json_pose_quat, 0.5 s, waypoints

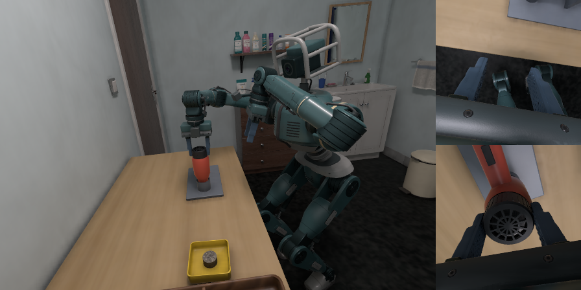R 528 2 179, 0 -1 -100, -91 42 0, 58. L 367 111 246, 27 -11 -96, -35 -94 1, 54. Base. Camera 733 777 530, -32 -87 -38, -92 38 -9
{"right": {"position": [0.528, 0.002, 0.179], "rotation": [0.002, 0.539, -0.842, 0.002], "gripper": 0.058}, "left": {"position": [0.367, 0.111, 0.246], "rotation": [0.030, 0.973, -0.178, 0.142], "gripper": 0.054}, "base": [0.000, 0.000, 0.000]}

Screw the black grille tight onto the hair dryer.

{"right": {"rotation": [-0.001, 0.003, -1.000, 0.000], "gripper": 0.048}}
